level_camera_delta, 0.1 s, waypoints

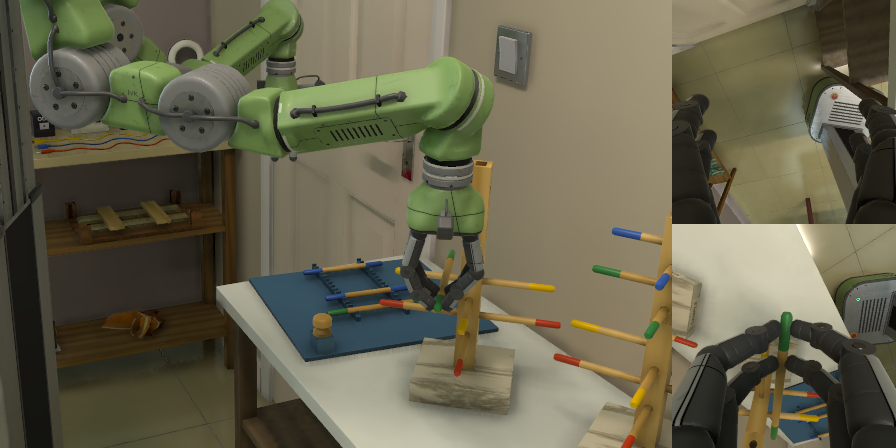R 143 485 1061, 1 100 4, -100 1 9, 5, tips 19 -8 146, 18 12 146, -18 7 146, -18 -13 146. L -101 524 1868, 0 100 0, 14 0 -99, 126, tips 18 74 147, 18 -74 147, -18 -74 147, -18 74 147. Base. Camera 712, 1 35 94, 100 -3 0

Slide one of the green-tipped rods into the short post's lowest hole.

R513496488499503501495t500513494i500483492m500484492r500515493 L500500500500501500500 B500500500
